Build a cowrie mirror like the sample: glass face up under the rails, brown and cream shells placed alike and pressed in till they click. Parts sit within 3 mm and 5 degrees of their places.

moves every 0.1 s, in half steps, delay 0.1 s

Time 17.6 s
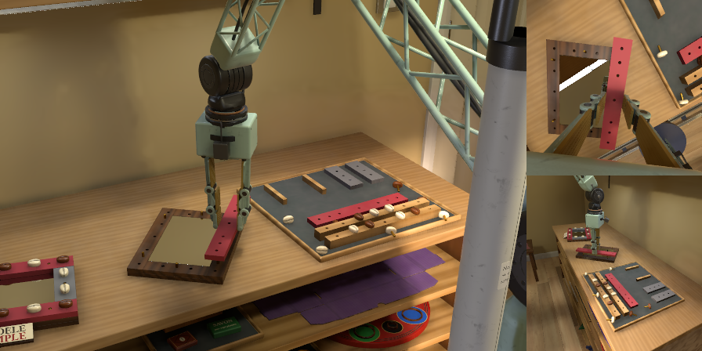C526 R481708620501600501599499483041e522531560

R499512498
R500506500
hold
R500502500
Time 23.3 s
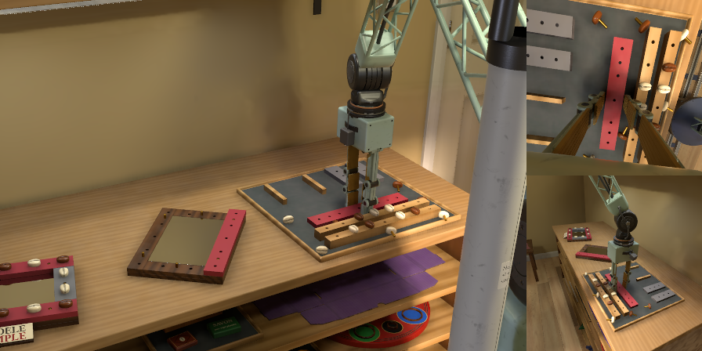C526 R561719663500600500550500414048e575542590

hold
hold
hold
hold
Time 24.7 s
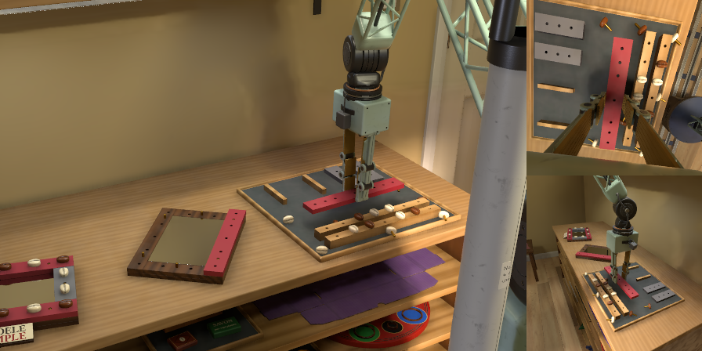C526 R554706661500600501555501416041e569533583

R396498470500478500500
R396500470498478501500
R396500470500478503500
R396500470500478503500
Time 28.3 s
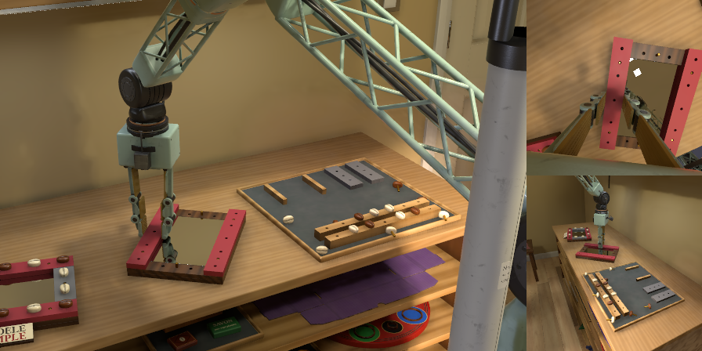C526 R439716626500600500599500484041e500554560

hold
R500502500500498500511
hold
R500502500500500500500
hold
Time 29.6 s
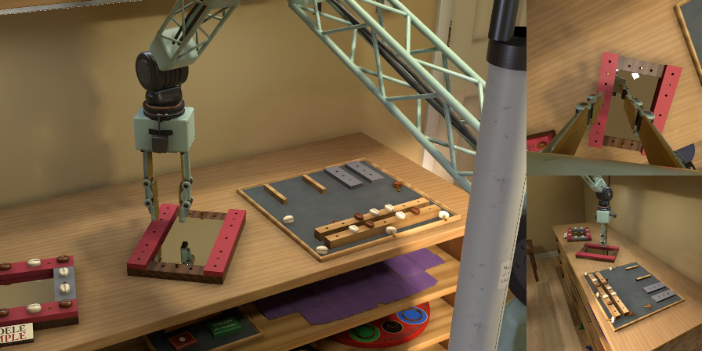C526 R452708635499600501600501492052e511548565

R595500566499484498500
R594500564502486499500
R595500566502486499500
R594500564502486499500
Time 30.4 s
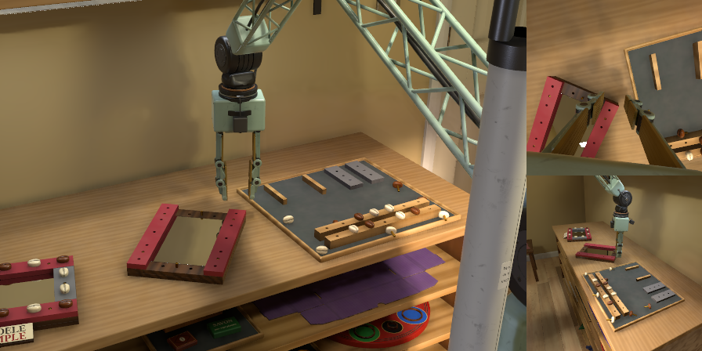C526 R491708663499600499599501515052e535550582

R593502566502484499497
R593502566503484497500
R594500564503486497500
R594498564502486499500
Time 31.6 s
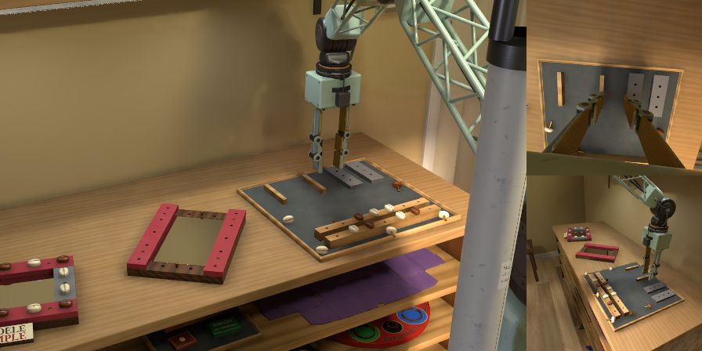C526 R549708705499600499589501546049e571570603

R536512527
R515510511503498497500
R504510505
R498508501
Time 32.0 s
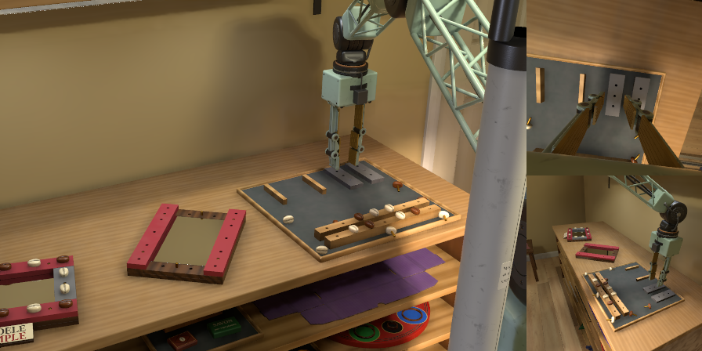C526 R556710710499600499587501550049e574575605

hold
R499502498
hold
R500502500
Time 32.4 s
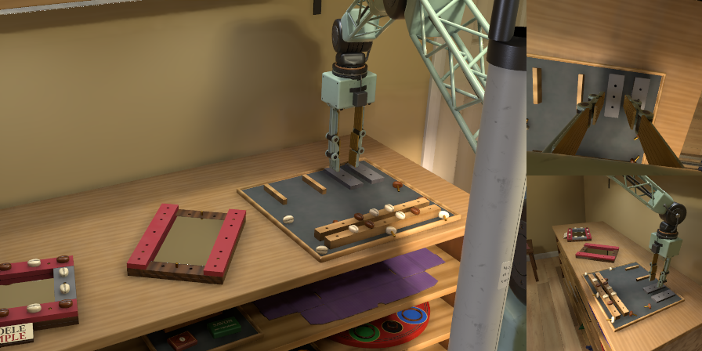C526 R556711710500600500587500550049e574574605

hold
hold
hold
R499512498
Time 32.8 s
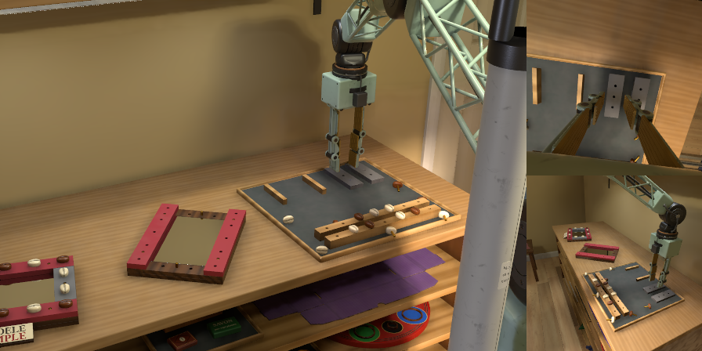C526 R556711710500600500587500550049e574575605

R500524497
R500530500
R500524500
R500520500
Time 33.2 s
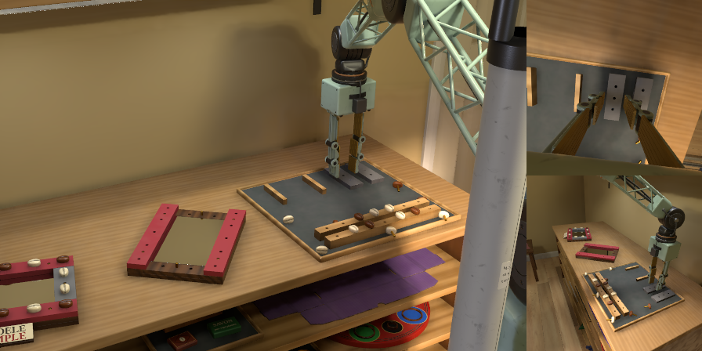C526 R556716710500600500587500550049e573578606

R500520500
R500514500
hold
hold
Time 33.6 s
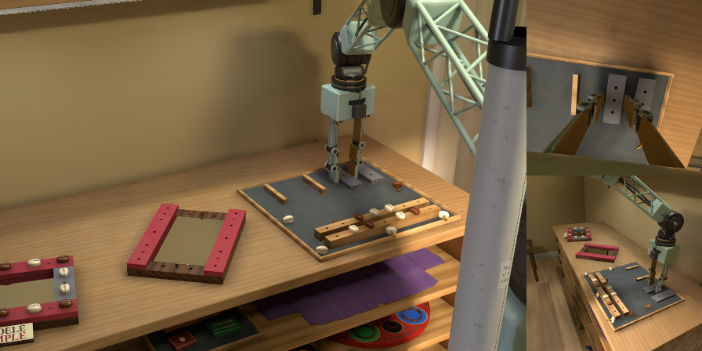C526 R556719710500600500587500550049e573579607

R500498500501500502486
R500500500
R500500500500500500500
hold
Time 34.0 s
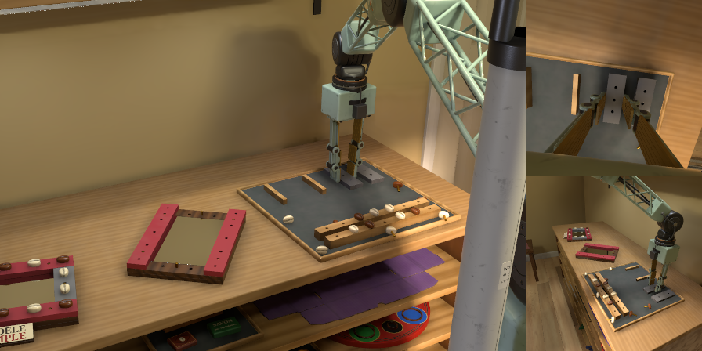C526 R556719710500600500587500550041e574579607

hold
hold
R500500500500500500490
hold
hold
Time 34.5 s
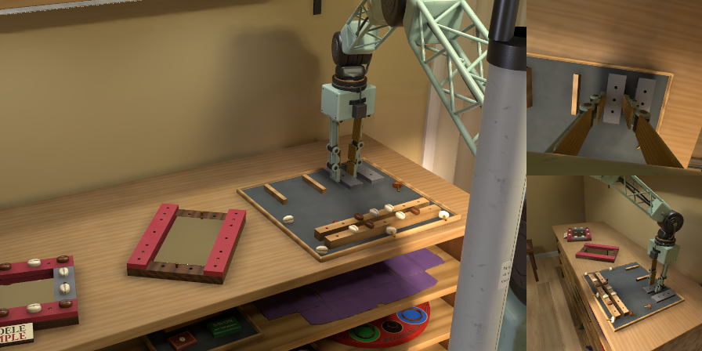C526 R556719710500600500587500550041e574579607

R500482500
R499462498
R490442495500496500500
R477442488500492500500
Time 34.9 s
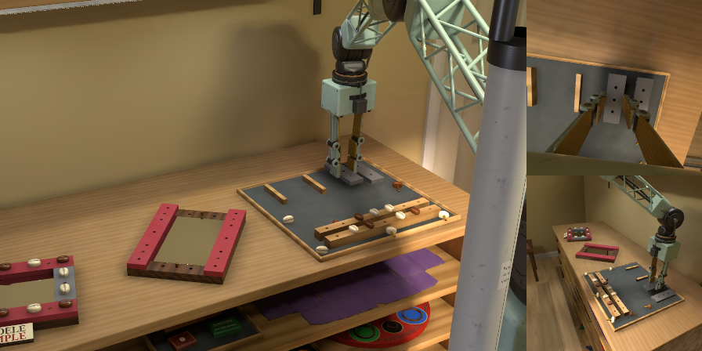C526 R555712709499600501586500550041e573573605

R450458469499486498500
R424478454499480498500
R408494444499476498500
R405498441497474500500
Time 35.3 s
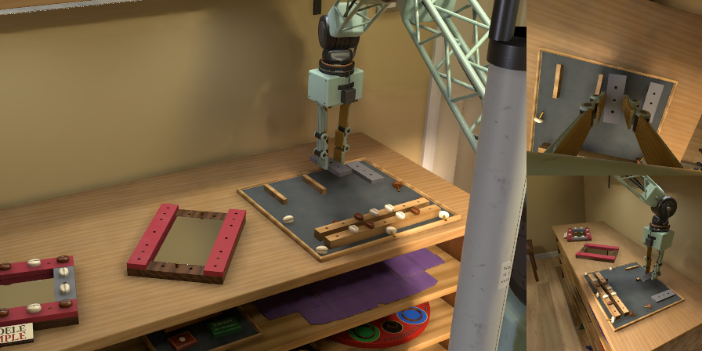C526 R542706701500600501579499561041e565564599

R405500441497474500500
R404498442497474500500
R404498442498474501500
R405500441498474501500
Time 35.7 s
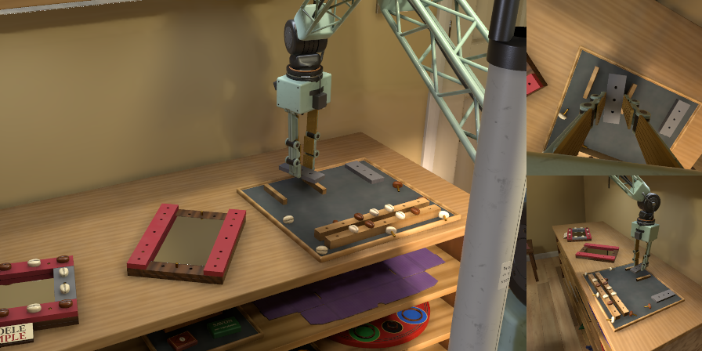C526 R521706688501600501566499576041e552557593

R407498443498474501500
R405500444497474503500
R405500444497474503500
R407500443498474501500
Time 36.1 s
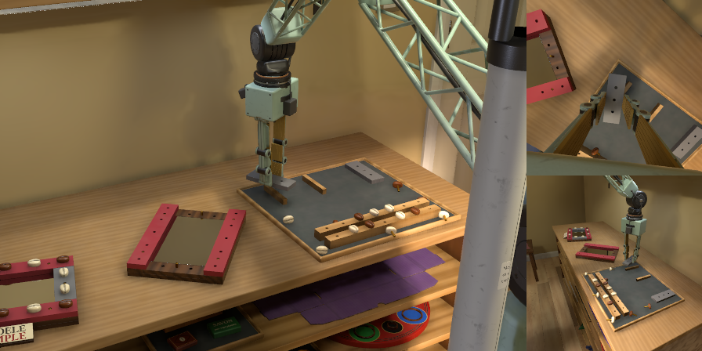C526 R502706676500600501550499587041e540554587

R405498441498474501500
R404500442498474501500
R405500441498474501500
R407500443498474501500
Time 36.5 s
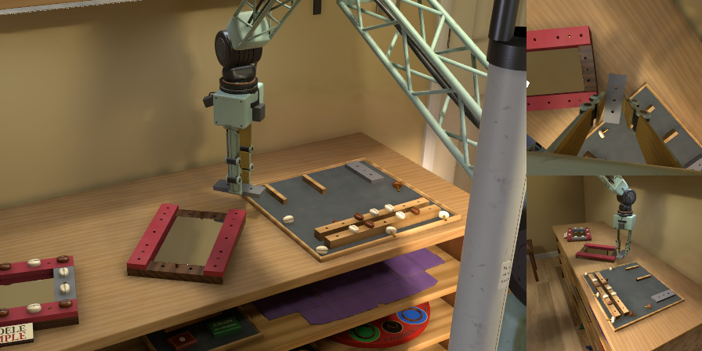C526 R482706663500600501532499595041e528552579

R409500446498476501500
R417504452498478501500
R442514465498484501500
R470520481498490501500
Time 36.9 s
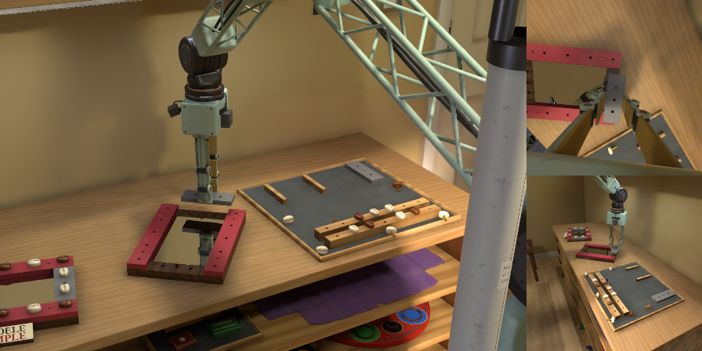C526 R465707653501600501517499599041e518553574

R489518493
R497512497
R500506500
R501506502
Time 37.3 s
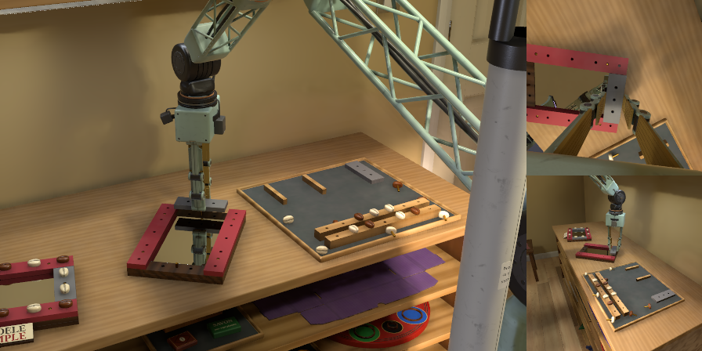C526 R464710652500600500515500599041e517555574

hold
hold
hold
R502504499
R503508500
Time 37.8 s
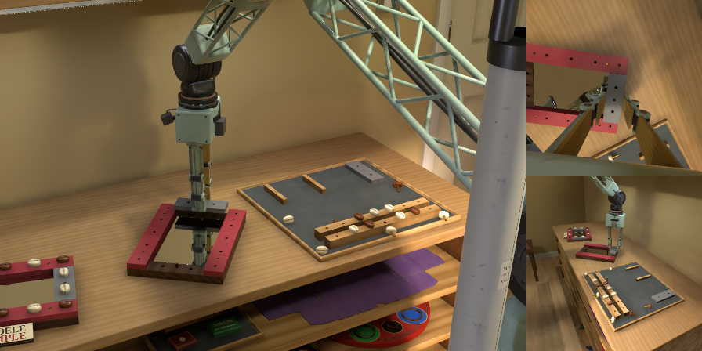C526 R464711652500600500515500599041e517555574

R501514502
R500518500
R500520500
R500518500501502502500
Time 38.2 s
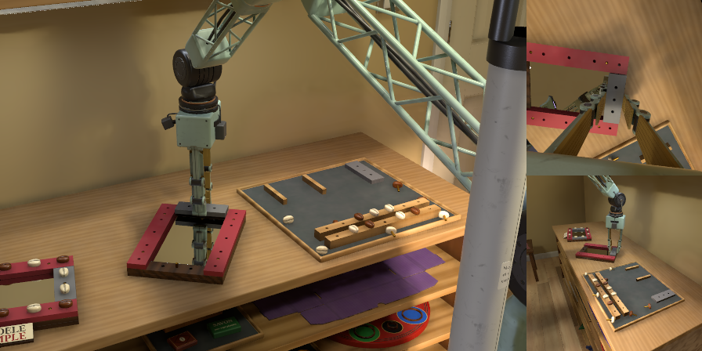C526 R464714652500600500515500599041e516557575

R500510500
hold
hold
R500500500500500500511
hold
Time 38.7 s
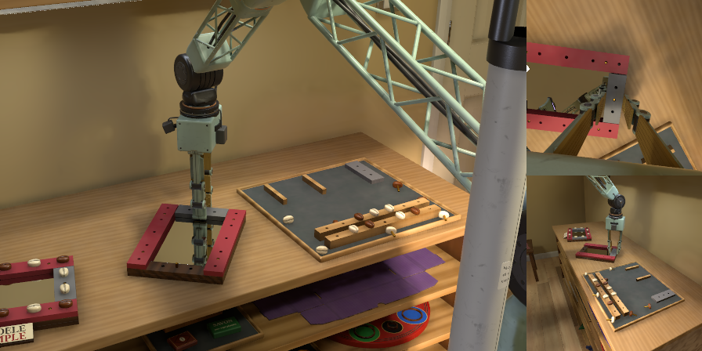C526 R465716652500600500516500599041e517557575

hold
hold
R500498500
R501480502
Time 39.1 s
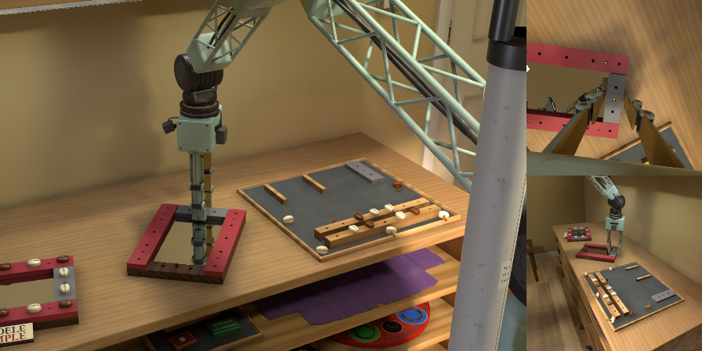C526 R465716652500600500516500599052e517557575

R507464505
R530460519500506500500
R557472533499514498500
R580486548497520500500
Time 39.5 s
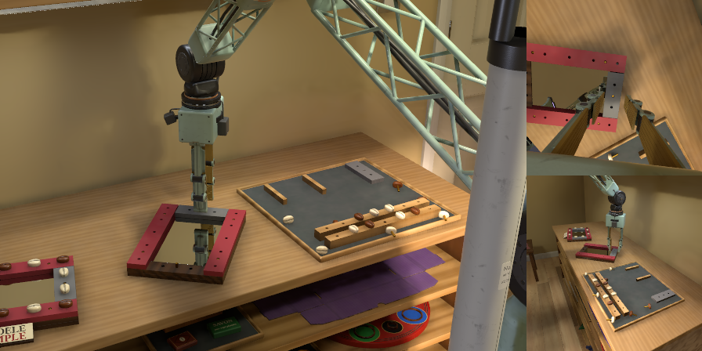C526 R468709655500600501519499598052e521553576

R591494554498522501500
R593502557500522500500
R593502554500522500500
R593500554502522499500
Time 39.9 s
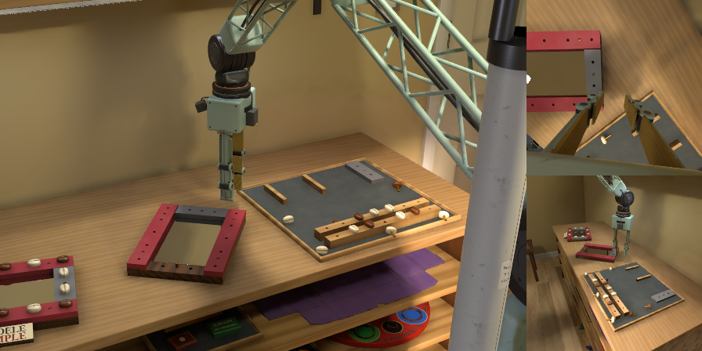C526 R487708666499600500534501594052e533554583

R595500556502522499500
R593500557500522497500
R593500557500522497500
R592502556502522499500
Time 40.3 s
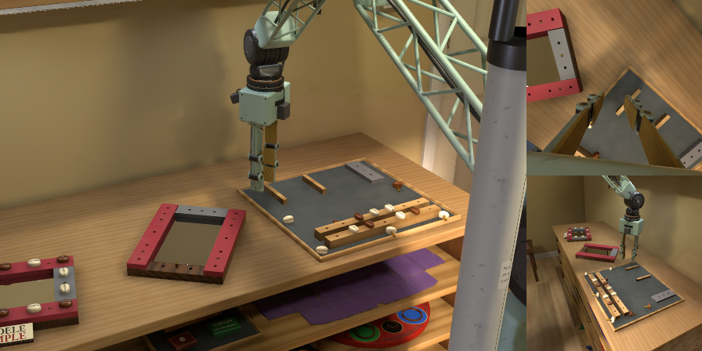C526 R506708678499600499549501587052e545556590

R593502554502522499497
R595500556502522499500
R593500557502522499500
R592500556502522499500
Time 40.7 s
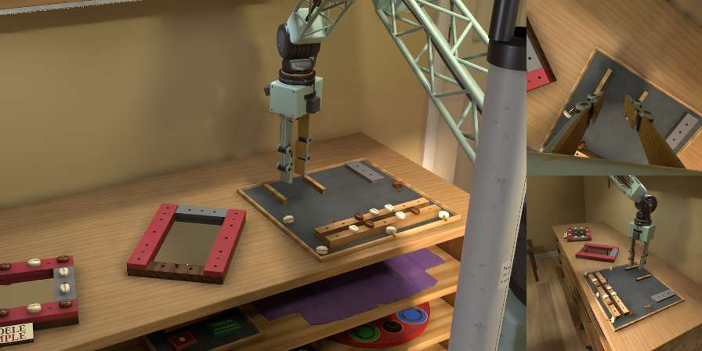C526 R526708690499600499563501578049e557561596

R592502556503522497500
R592502556503522497500
R592500556502522499500
R593502557502522499500
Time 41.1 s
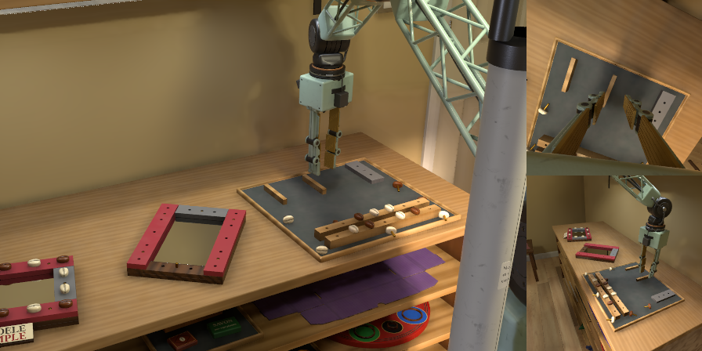C526 R545708702499600499575501567049e569568602

R593502557502522499500
R589502553502520499500
R582502551503520497500
R561506538503514497500
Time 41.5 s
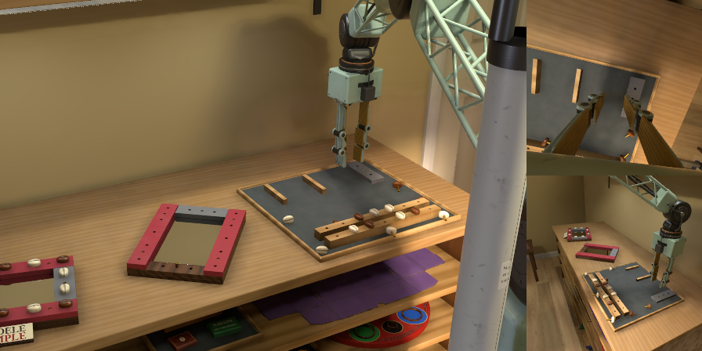C526 R564708714499600499584501554049e580579608

R535510523503508500500
R513512510
R504508502503502497500
R499506498
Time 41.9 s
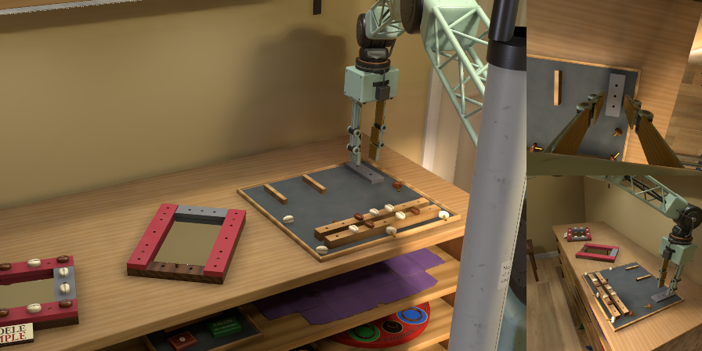C526 R571710718499600499587501549049e583583609

R498506501
hold
hold
hold
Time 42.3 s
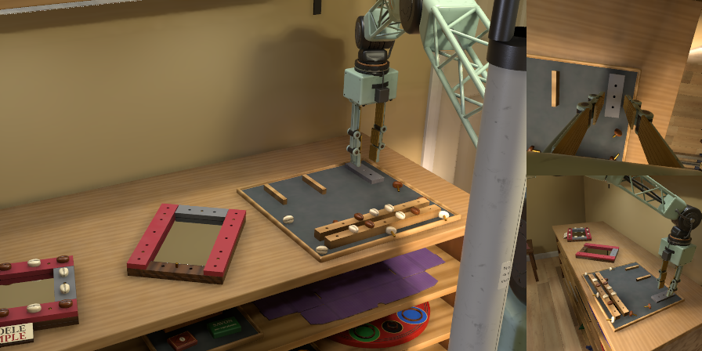C526 R571711718500600500587500549049e583583609

R500512500500498500500
R500524500
R500530500
R500526500
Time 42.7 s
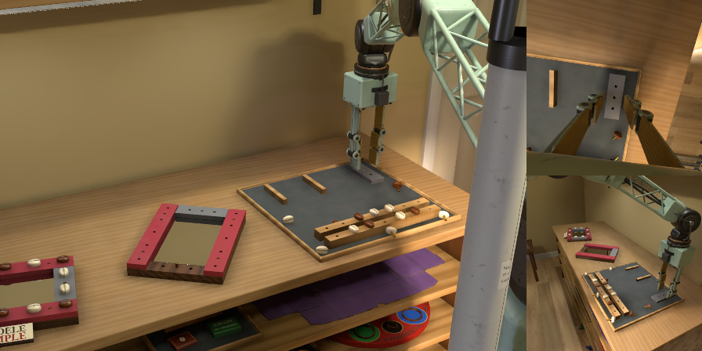C526 R571715718500600500587500550049e583585610

R500522500
R500520500
R500512500
hold
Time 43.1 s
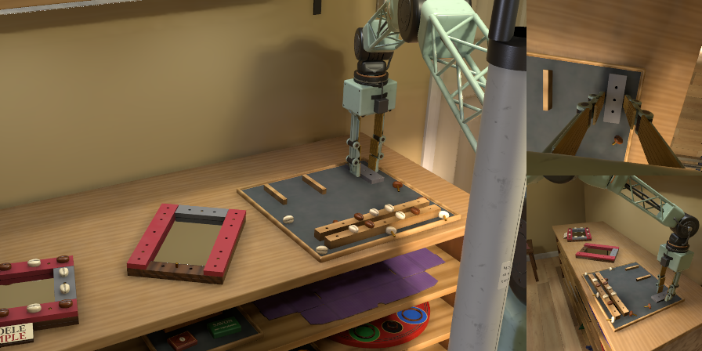C526 R571719718500600500587500550049e583588610

hold
R500498500500500500486
hold
R500500500
hold
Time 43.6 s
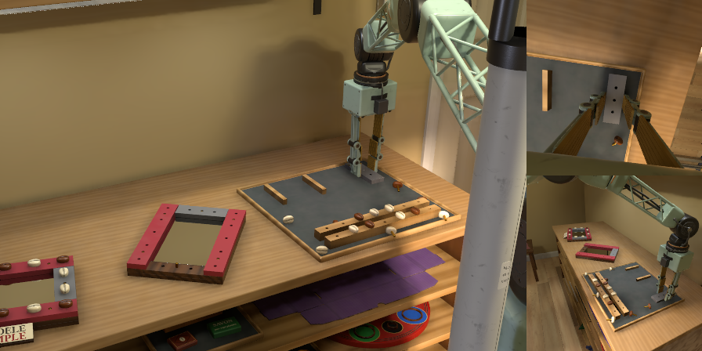C526 R571718718500600500587500550041e583587610

hold
hold
R500500500500500500490
hold
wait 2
